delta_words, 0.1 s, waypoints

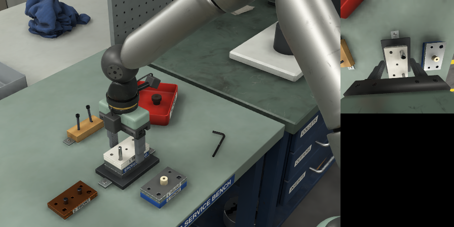R -99 686 831, 0 100 0, 76 0 -65, 72. Camera 741, 0 58 82, 100 0 0

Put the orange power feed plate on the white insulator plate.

R up 6
